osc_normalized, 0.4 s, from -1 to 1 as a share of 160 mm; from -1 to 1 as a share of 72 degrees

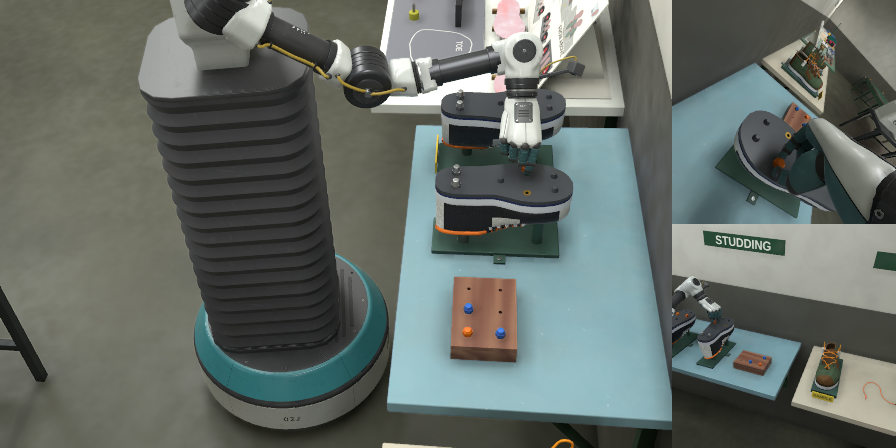R 572 -302 180, 0 0 -100, -11 -99 0, 3, tips 15 33 124, 16 59 126, 7 44 63, -10 43 56, -22 42 50. Base. Camera 264 -1600 1338, -4 71 -70, 100 -2 -8

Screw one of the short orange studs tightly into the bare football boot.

[-0.005, -0.003, 0.007, 0.000, 0.000, -0.017, 1.00, 0.008, -0.022, 0.011, -0.002, 0.012, 0.013, 0.000, 0.000, 0.000, 0.000, 0.000, 0.000, 0.000, 0.000, 0.000, 0.000, 0.000, 0.000]
